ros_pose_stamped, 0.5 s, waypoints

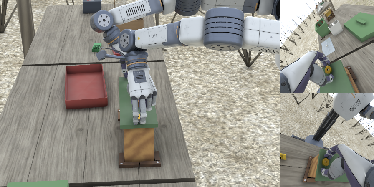R 609 -143 163, 0 -1 -100, -94 34 0, 39, tips 15 20 124, 24 74 125, 6 73 125, -10 41 60, -21 40 54. L 616 148 165, -1 0 -100, 13 -99 0, 39, tips 14 -20 124, 24 -73 125, 6 -75 125, -10 -41 60, -21 -40 55. Base. Camera 679 1349 850, -5 -89 -45, -100 7 -1
right_pose: {position: {x: 0.6092, y: -0.1429, z: 0.1633}, orientation: {x: 0.576, y: -0.817, z: 0.002, w: 0.004}}
right_gripper: {position: 0.0385}
right_thumb: {thumb_x: 0.0154, thumb_y: 0.0199, thumb_z: 0.1241}
right_index: {index_x: 0.0235, index_y: 0.0737, index_z: 0.1254}
right_middle: {middle_x: 0.0063, middle_y: 0.0732, middle_z: 0.1247}
right_ring: {ring_x: -0.0096, ring_y: 0.0414, ring_z: 0.0603}
right_little: {little_x: -0.0215, little_y: 0.0399, little_z: 0.0545}
left_pose: {position: {x: 0.6163, y: 0.1484, z: 0.1648}, orientation: {x: -0.998, y: -0.064, z: 0.004, w: 0.002}}
left_gripper: {position: 0.0387}
left_thumb: {thumb_x: 0.0144, thumb_y: -0.0203, thumb_z: 0.1240}
left_index: {index_x: 0.0242, index_y: -0.0735, index_z: 0.1247}
left_middle: {middle_x: 0.0063, middle_y: -0.0745, middle_z: 0.1246}
left_ring: {ring_x: -0.0098, ring_y: -0.0412, ring_z: 0.0603}
left_little: {little_x: -0.0214, little_y: -0.0397, little_z: 0.0548}
base: {forward: 0.0000, left: 0.0000, turn_left: 0.000}

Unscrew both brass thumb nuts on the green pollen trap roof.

right_pose: {position: {x: 0.6088, y: -0.1434, z: 0.1645}, orientation: {x: 0.030, y: -1.000, z: 0.000, w: 0.006}}
right_gripper: {position: 0.0379}
right_thumb: {thumb_x: 0.0152, thumb_y: 0.0205, thumb_z: 0.1244}
right_index: {index_x: 0.0234, index_y: 0.0733, index_z: 0.1256}
right_middle: {middle_x: 0.0063, middle_y: 0.0733, middle_z: 0.1252}
right_ring: {ring_x: -0.0096, ring_y: 0.0400, ring_z: 0.0650}
right_little: {little_x: -0.0214, little_y: 0.0388, little_z: 0.0596}
left_pose: {position: {x: 0.6148, y: 0.1478, z: 0.1655}, orientation: {x: -0.868, y: 0.497, z: 0.005, w: -0.003}}
left_gripper: {position: 0.0375}
left_thumb: {thumb_x: 0.0146, thumb_y: -0.0205, thumb_z: 0.1240}
left_index: {index_x: 0.0241, index_y: -0.0736, index_z: 0.1246}
left_middle: {middle_x: 0.0063, middle_y: -0.0725, middle_z: 0.1256}
left_ring: {ring_x: -0.0097, ring_y: -0.0406, ring_z: 0.0659}
left_little: {little_x: -0.0214, little_y: -0.0388, little_z: 0.0585}
base: {forward: 0.0000, left: -0.0002, turn_left: 0.000}
